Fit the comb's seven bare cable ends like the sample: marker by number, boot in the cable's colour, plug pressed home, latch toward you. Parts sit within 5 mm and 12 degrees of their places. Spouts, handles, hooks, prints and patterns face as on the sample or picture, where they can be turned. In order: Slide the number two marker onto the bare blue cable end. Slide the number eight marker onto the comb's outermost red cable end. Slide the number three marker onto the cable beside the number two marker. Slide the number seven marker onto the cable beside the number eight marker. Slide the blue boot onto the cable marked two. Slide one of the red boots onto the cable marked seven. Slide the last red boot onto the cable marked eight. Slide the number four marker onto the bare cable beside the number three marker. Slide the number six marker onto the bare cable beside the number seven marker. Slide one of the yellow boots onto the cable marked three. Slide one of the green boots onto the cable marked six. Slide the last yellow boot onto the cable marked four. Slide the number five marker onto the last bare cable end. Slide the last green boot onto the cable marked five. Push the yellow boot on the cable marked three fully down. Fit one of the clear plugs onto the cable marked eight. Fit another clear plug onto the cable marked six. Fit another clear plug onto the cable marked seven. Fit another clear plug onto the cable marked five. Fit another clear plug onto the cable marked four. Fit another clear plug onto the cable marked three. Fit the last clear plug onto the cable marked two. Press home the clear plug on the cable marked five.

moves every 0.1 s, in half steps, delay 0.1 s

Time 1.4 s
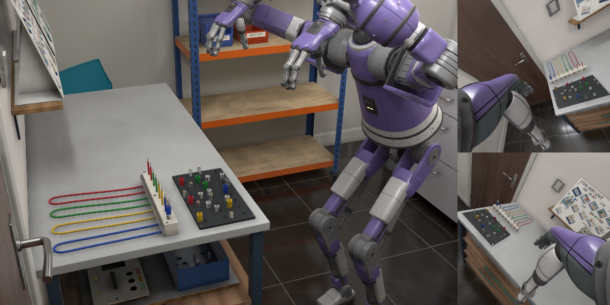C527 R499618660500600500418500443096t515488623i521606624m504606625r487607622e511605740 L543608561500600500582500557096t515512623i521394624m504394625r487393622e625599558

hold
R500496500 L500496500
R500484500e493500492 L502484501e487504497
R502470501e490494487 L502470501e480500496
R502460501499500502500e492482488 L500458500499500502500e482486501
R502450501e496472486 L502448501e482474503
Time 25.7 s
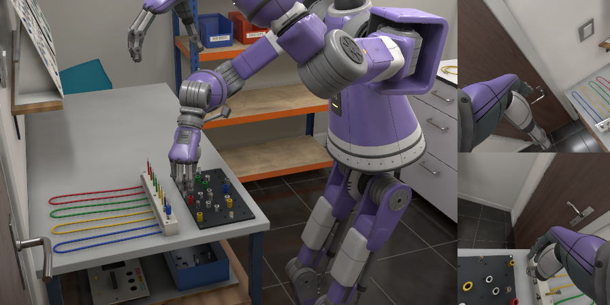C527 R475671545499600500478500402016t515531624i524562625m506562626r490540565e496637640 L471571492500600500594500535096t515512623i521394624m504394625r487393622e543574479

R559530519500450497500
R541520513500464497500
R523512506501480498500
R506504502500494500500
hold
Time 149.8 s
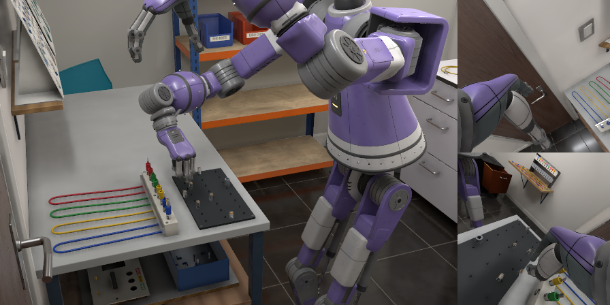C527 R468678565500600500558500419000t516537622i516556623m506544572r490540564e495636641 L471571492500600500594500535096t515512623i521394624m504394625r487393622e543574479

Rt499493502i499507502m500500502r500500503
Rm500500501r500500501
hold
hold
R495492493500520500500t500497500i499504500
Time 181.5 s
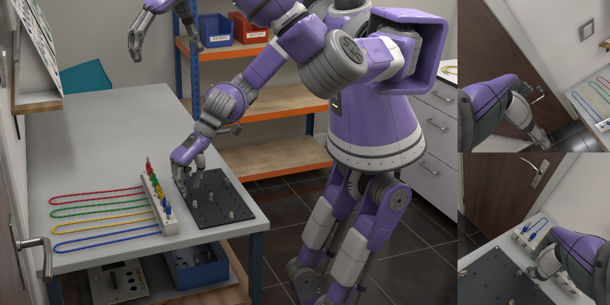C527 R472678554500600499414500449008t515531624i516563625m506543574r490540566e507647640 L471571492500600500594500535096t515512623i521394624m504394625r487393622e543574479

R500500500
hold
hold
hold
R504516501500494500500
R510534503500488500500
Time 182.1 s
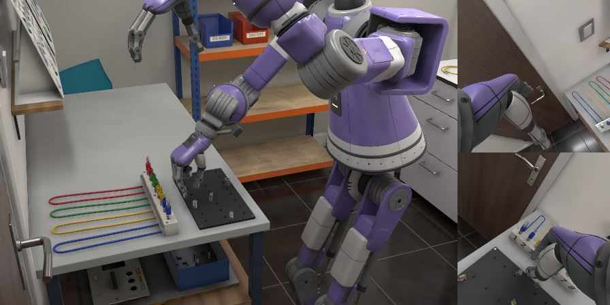C527 R472678554500600500413500451008t515531624i516563625m506543574r490540566e507648639 L471571492500600500594500535096t515512623i521394624m504394625r487393622e543574479

R512548504500486500500
R512550504500488500500
R507540503
R504530501t500503500i500497500
Rt500505500i500495500
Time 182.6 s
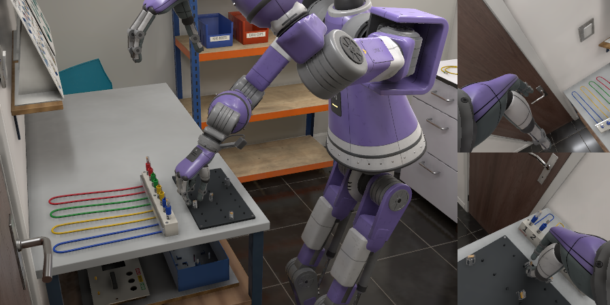C527 R475689555500600500418500443008t515531624i516563625m506543574r490540566e511650643 L471571492500600500594500535096t515512623i521394624m504394625r487393622e543574479

R500504500i500495500
Rt500505500i500494500
Rt500504500i501494500
Rt500503499i500496499
Rt501508497i502492496m500500498r500500498
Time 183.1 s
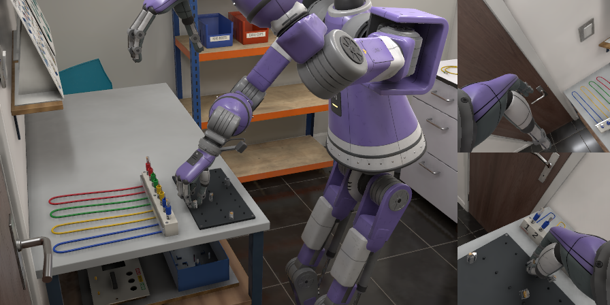C527 R475691555500600500418500443001t515535625i516558626m506544574r490540566e511650643 L471571492500600500594500535096t515512623i521394624m504394625r487393622e543574479

Rt501513495i502488494m501500497r500500497
R500498500
R500478500i502488496m500500497r500500497
R497456500500494500500m500500497r500500497
R489440504500468500500m500500497e458462523
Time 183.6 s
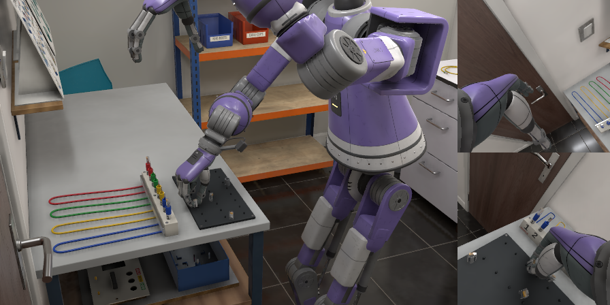C527 R475690555500600500418500443000t515536624i516557625m507544571r490540563e511650643 L471571492500600500594500535096t515512623i521394624m504394625r487393622e543574479

R478434511501440498500m500500497r500500497
R462436521501428498500
R452448528501426498500m500500497r500501497
R440456533498424499500
R434466534498428499500t502512496m500500497r500501498
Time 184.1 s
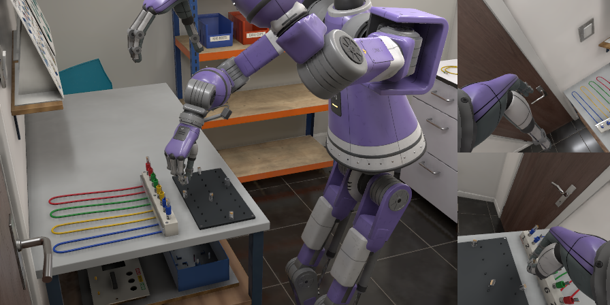C527 R468674559500600502456501410000t515536624i516557625m506544567r490541559e497635652 L471571492500600500594500535096t515512623i521394624m504394625r487393622e543574479

R430480536498430499500
R429490537498430499500
R442496530498442499500m500501498r500501499
R454498525499456502500
R476502514499476502500
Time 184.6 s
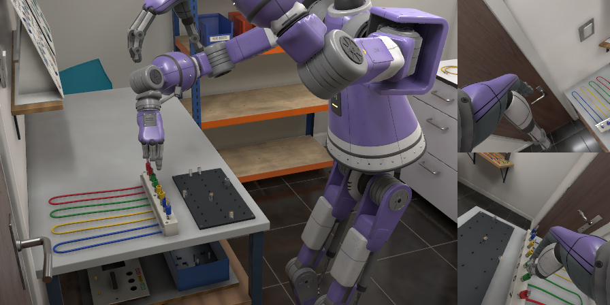C527 R450668568501600500518500402000t515536624i516557625m506544564r490542556e488623648 L471571492500600500594500535096t515512623i521394624m504394625r487393622e543574479

hold
hold
hold
R499504502
R497508500
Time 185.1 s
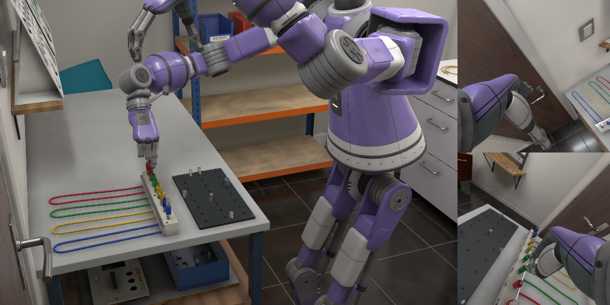C527 R447669570500600499528499404000t515536624i516557625m507545562r490542556e487622645 L471571492500600500594500535096t515512623i521394624m504394625r487393622e543574479

R497510500
R500510500
R500512500
R500512500
R500508500
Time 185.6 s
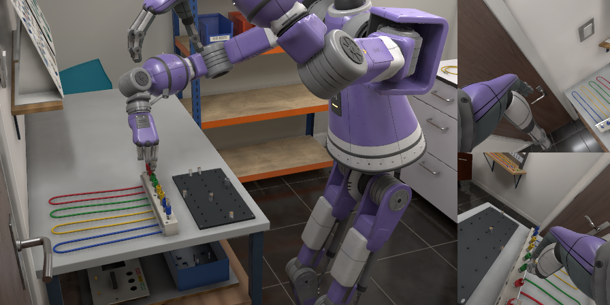C527 R446671570500600500528500404000t515536624i516557625m507545562r490542556e487623645 L471571492500600500594500535096t515512623i521394624m504394625r487393622e543574479

hold
hold
R500504500502500501500t502513496i502486495r500501500
R500508500500498503500t502515495i502484494
R500508500499494507500
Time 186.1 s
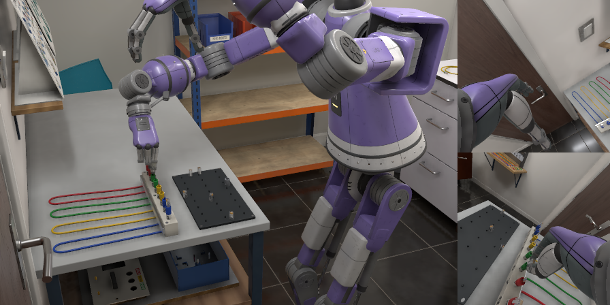C527 R446673570499600500528500404000t515536624i516557625m507545562r490543556e488624644 L471571492500600500594500535096t515512623i521394624m504394625r487393622e543574479

R500508500498492509500
R500510500501506498500
R499512502503518490500
R499512502500504497500
R502514501497486507500
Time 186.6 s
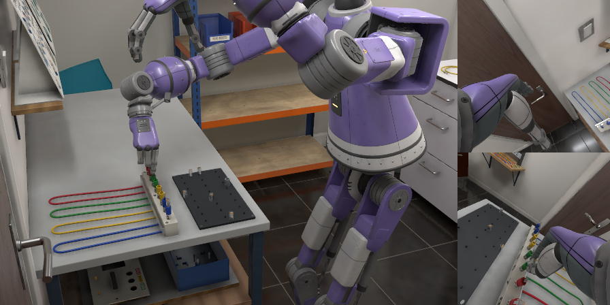C527 R446674570499600500525500403000t516536624i516557625m507545562r490543556e488624645 L471571492500600500594500535096t515512623i521394624m504394625r487393622e543574479

R500514500500494503500
R499512502505510491500
R499504502502506491500
R499498502500498497500
R500498500500496500500
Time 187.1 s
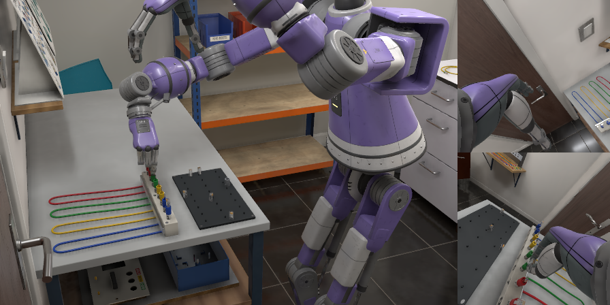C527 R446674570500600500527500404000t516536624i516557625m507545562r490543556e488624644 L471571492500600500594500535096t515512623i521394624m504394625r487393622e543574479

hold
hold
hold
R497508500500492500500t502519493i503482493
R497514500500488500500t503525490i505476489
R500516500500506500500t503525489i505475488
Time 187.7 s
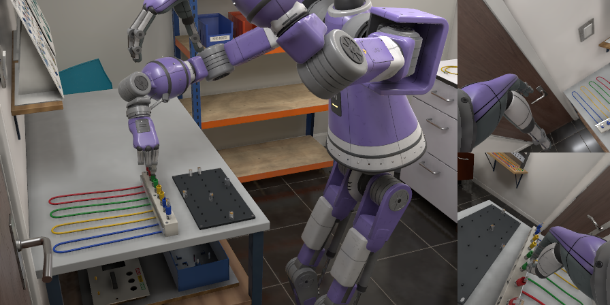C527 R446674570500600500531500405000t516536624i516557625m507545562r490543556e488624643 L471571492500600500594500535096t515512623i521394624m504394625r487393622e543574479

R502518501501522498500t502526489
R502520501501506498500
R500518500502486501500
R500516500502494501500
R502518501501508498500
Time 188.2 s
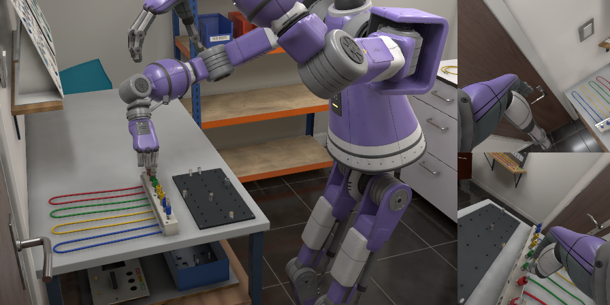C527 R446675570500600499530500405000t516536624i516556625m507545562r490543556e488625643 L471571492500600500594500535096t515512623i521394624m504394625r487393622e543574479

hold
R500516503501498498500
R499506502
R500496500
R500494500
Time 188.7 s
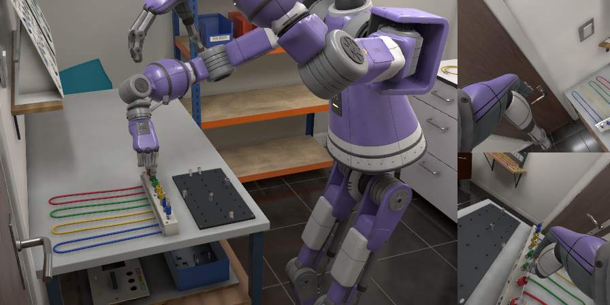C527 R446675570500600500528500404000t516536624i516556625m507545562r490543556e488625643 L471571492500600500594500535096t515512623i521394624m504394625r487393622e543574479

hold
hold
hold
Rt501520492i503481492
Rt500507498i501493498
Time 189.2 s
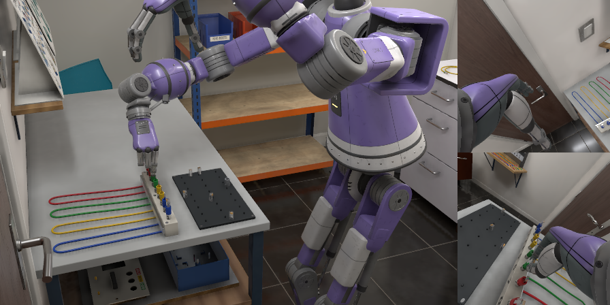C527 R446675570500600500528500404000t516536624i516556625m507545562r490543556e488625643 L471571492500600500594500535096t515512623i521394624m504394625r487393622e543574479

Rt500499500i500501500
Rt500499500i500501500
Rt500498500i500501500
Rt500498500i500502500
Rt500497499i499503499
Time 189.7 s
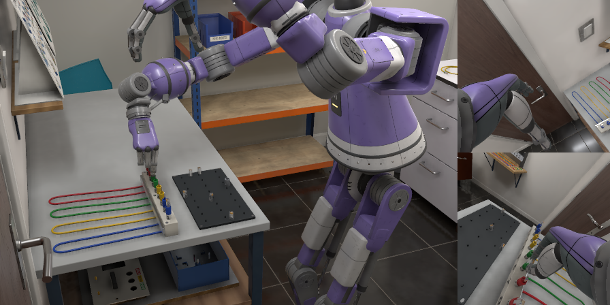C527 R446674570500600500528500404003t516534625i516558626m507545562r490543556e488625643 L471571492500600500594500535096t515512623i521394624m504394625r487393622e543574479

R502502501
Rt500499500i500502500m500499504r500498504
Rr500499505
R500498500m500499508r500499505
R500482503m500500505r500499505
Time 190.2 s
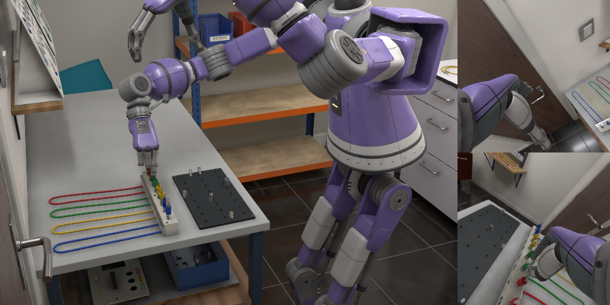C527 R446674570500600500528500404007t516531624i516562625m507544565r490542559e488625644 L471571492500600500594500535096t515512623i521394624m504394625r487393622e543574479

R505466507502504501500t499500500r500499505
R513470516502528501500i499500500m500500502r500499504
R521486525500554500500m500500502e524502579
R527498530498566499500
R529500528498568499500m500500502
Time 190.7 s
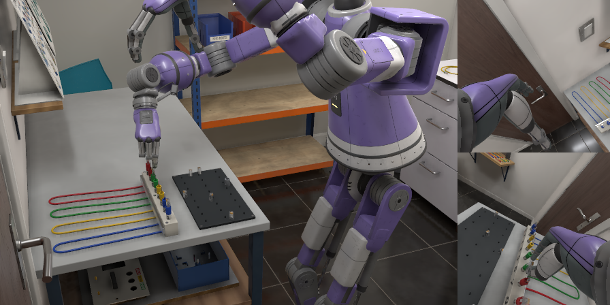C527 R448669572500600501513501401006t515532624i515562625m507544571r490541565e490624654 L471571492500600501594500535096t515512623i521394624m504394625r487393622e543574479

R525502526500570500500m499500502
R525504526500570500500
R525506526498570499500m500500502
R525508526498570499500m500500501
R524508524500570500500
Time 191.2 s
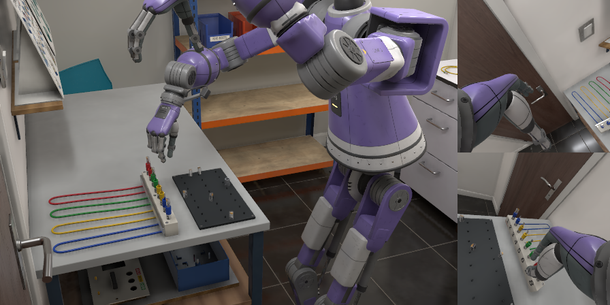C527 R456670581500600500445500416006t515532624i515562625m506543574r490541566e499626669 L471571492500600501594500535096t515512623i521394624m504394625r487393622e543574479

R523508526500570500500
R524510527500572500500
R524512527500572500500
R524512524500572500500
R524512524503572500500
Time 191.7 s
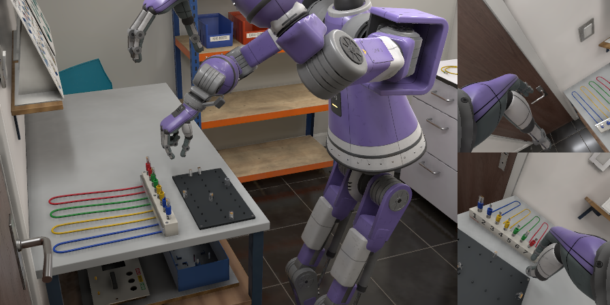C527 R463672588500600499405500468006t515532624i515562625m506543574r490541566e506634669 L471571492500600500594500535096t515512623i521394624m504394625r487393622e543574479

R525512526503572500500
R524512524501568498500
R518510519501554498500
R513508513503536500500
R509506508501528498500e487494487
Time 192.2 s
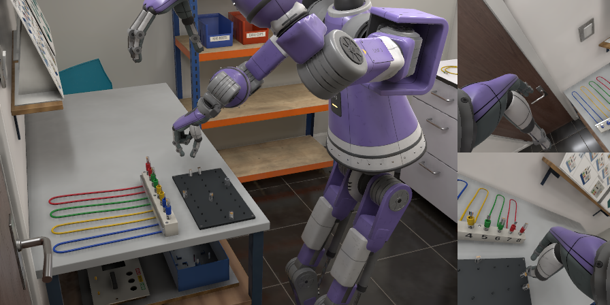C527 R468674595500600499404500528006t515532624i515562625m506543574r490541566e511645660 L471571492500600500594500535096t515512623i521394624m504394625r487393622e543574479

R510504503500524500500e451454504
R509504505500524500500e412408514
R513508516500536497500e399384501
R517510527501554496500e409382483
R519508531501564498500e433404469
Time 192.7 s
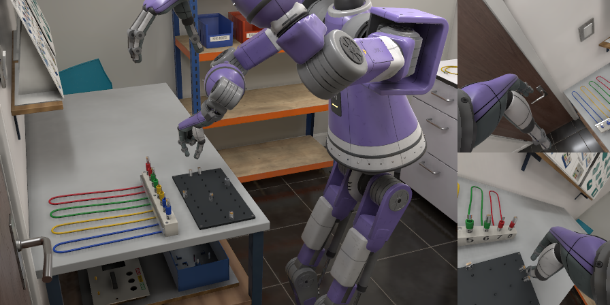C527 R471676596499600499413499549006t515532624i515562625m506543574r490541566e496629659 L471571492500600500594500535096t515512623i521394624m504394625r487393622e543574479

R520508526501564498500e458436469
R516506518500548497500e478466477
R509502508500524497500e490486490
hold
R500500500501500498500
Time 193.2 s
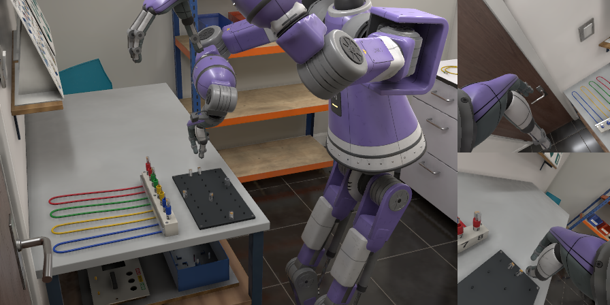C527 R475678603499600500447500585006t515532624i515562625m506543574r490541566e485614653 L471571492500600500594500535096t515512623i521394624m504394625r487393622e543574479

hold
R500508497
R501524493500502500500
R500538490
R502548488
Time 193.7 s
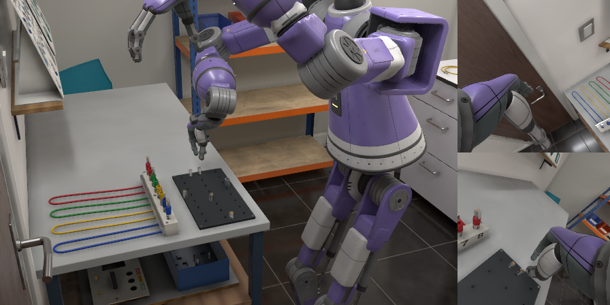C527 R476680602500600500448500585006t515532624i515562625m506543574r490541566e486615652 L471571492500600500594500535096t515512623i521394624m504394625r487393622e543574479

R502546491
R501534496
R500520500t500505500i501495500
R502508501500502500500
R500500500i501495500
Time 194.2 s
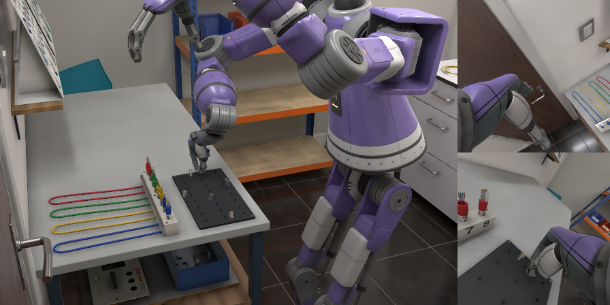C527 R476690601500600500448499586006t515532624i515562625m506543574r490541566e487621649 L471571492500600500594500535096t515512623i521394624m504394625r487393622e543574479

Rt500504500i500495500
Rt500501500i500499500
Rt501505498i501494498m500500499
Rt501510496i502490496m500500497r500500497
Rt501513495i502488495
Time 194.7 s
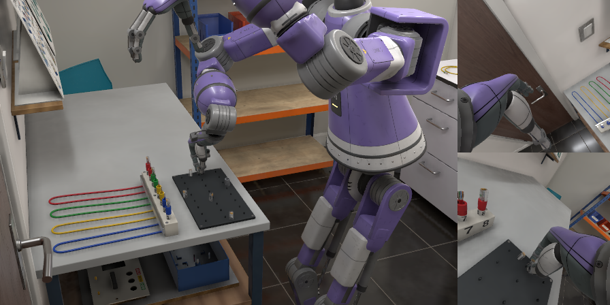C527 R476690601500600500449499586000t515536625i516557626m506543574r490541566e487621649 L471571492500600500594500535096t515512623i521394624m504394625r487393622e543574479

R500492500m500500497r500500497
R500474500i502488496m500500497r500500497e493484505
R495454496500486500500t502512496m500500497e488470508
R486440491500464500500m500500497r500500497e486456517
R473440483500446500500e486450520
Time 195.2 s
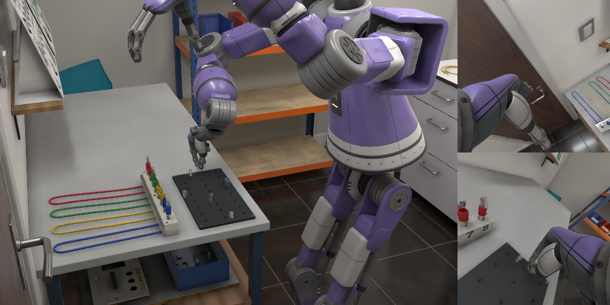C527 R475685600500600500446500584000t514537624i517556626m506544569r490541561e486617650 L471571492500600500594500535096t515512623i521394624m504394625r487393622e543574479

R457452470500438500500i501488495m500500497r500501497e487450516
R445462463501436498500e490452512
R441468462500438500500e493456515
R439472461500436500500m500500497r500501498e496460517
R440476459498436499500e499466517
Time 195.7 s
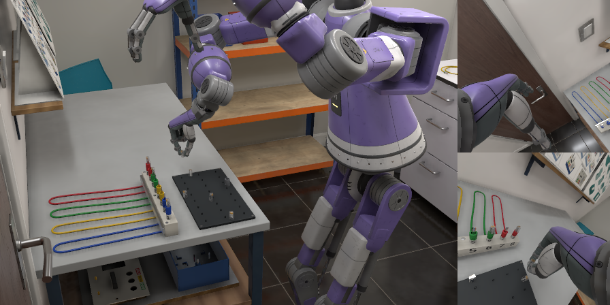C527 R464672592500600501409500542000t515537624i516556625m506544566r490542557e483604654 L471571492500600500594500535096t515512623i521394624m504394625r487393622e543574479

R437480460498436499500e500470516
R436488458500436500500m500501499r500501499e498478512
R442496463499446502500e499486504
R453500469497460500500
R471500482497476500500
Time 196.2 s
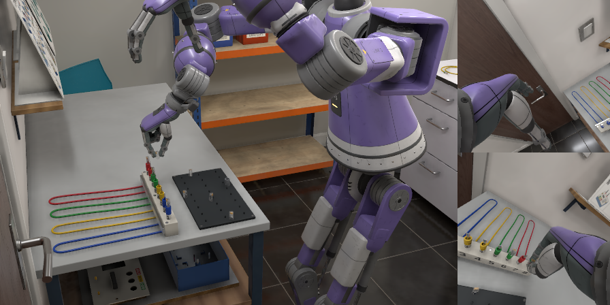C527 R447668581500600501401500486000t515537624i516556625m506545563r490543555e482597656 L471571492500600500594500535096t515512623i521394624m504394625r487393622e543574479

hold
R497500497
hold
hold
R502504501
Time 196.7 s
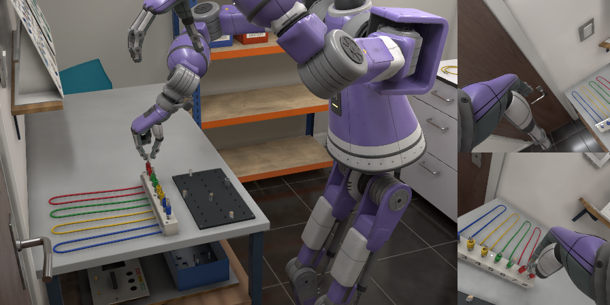C527 R444668579500600500403500475000t515537624i516556625m506545563r490543555e482597656 L471571492500600500594500535096t515512623i521394624m504394625r487393622e543574479

R503508500
R503510500
R500510500
R500512500
R500514500
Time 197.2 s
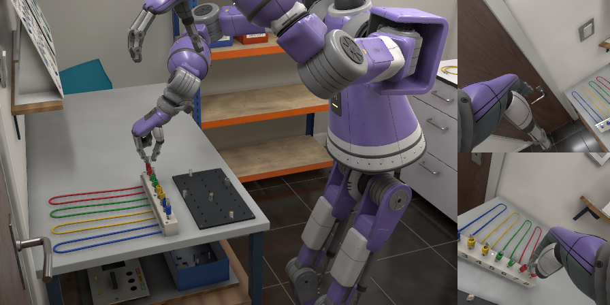C527 R444670579500600500403500475000t515537624i516556625m506545563r490543555e482598656 L471571492500600500594500535096t515512623i521394624m504394625r487393622e543574479

hold
hold
hold
R500504500t503514495i502486494
R500508500t503515495
R502510501
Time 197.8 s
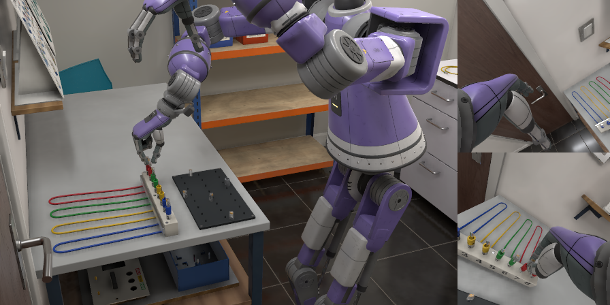C527 R444672579500600500403500475000t515537624i516555625m506545563r490543555e482599655 L471571492500600500594500535096t515512623i521394624m504394625r487393622e543574479

R502508501500498500500
R500510500500494500500
R497510500501492498500
R499512502501504498500
R502512501500516500500
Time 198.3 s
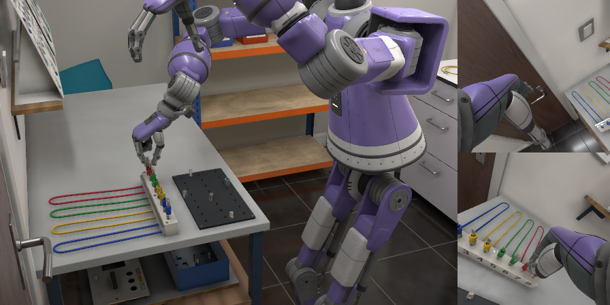C527 R444673578500600500404500473000t515537624i516555625m506545563r490543555e482599656 L471571492500600500594500535096t515512623i521394624m504394625r487393622e543574479

R502512501500510500500
R500512500501496498500
R499506502
R500500503
R502500501
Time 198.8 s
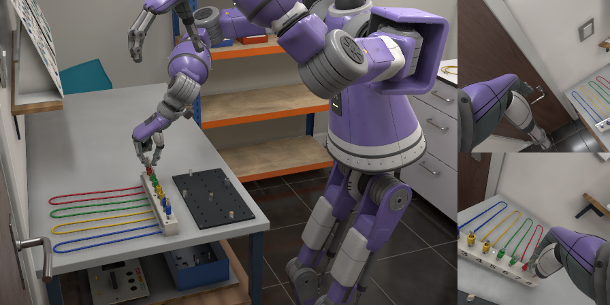C527 R444673579500600500403500475000t515536624i516555625m506545563r490543555e482600655 L471571492500600500594500535096t515512623i521394624m504394625r487393622e543574479

R500500500
hold
hold
R502504501
R503504503500498500500
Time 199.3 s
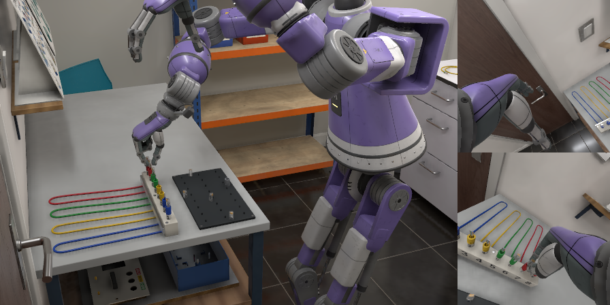C527 R444673579500600500403500475000t515537624i516555625m506545563r490543555e482600655 L471571492500600500594500535096t515512623i521394624m504394625r487393622e543574479

R502508501500494500500e499496502
R500512500500492500500
R500512500500504500500
R502514501500516500500
R502514501501508498500
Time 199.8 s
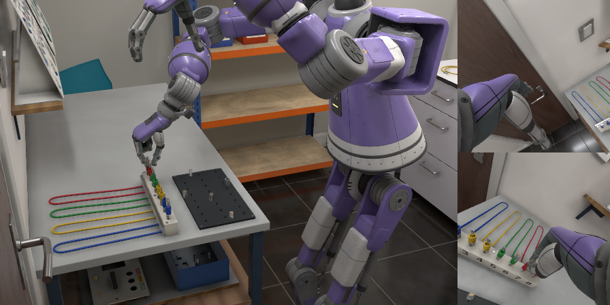C527 R444673579499600499403499476000t515537624i516555625m506545563r490543555e482600655 L471571492500600500594500535096t515512623i521394624m504394625r487393622e543574479

R500512500501496498500
R499506502501494498500i502487496
R502498501
R502498501i502487495
hold
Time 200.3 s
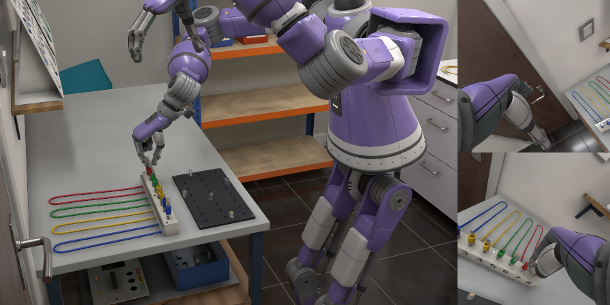C527 R444673579500600500403500475000t515537624i516556625m506545563r490543555e482600655 L471571492500600500594500535096t515512623i521394624m504394625r487393622e543574479

hold
R500502500
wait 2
R500504500500498500500
R497510500500494500500
R496514499500492500500
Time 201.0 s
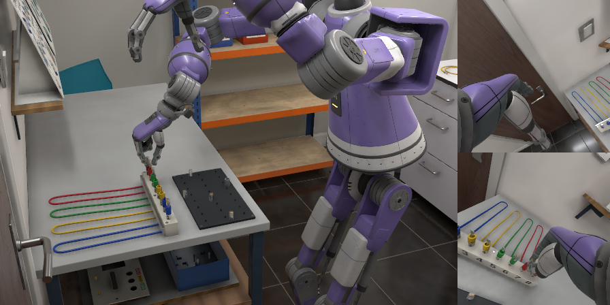C527 R444673579500600500403500475000t515537624i516555625m506545563r490543555e482600655 L471571492500600500594500535096t515512623i521394624m504394625r487393622e543574479

R499514502500504500500
R502514501500516500500
R500516500501510498500
R500514500501496498500
R499506502
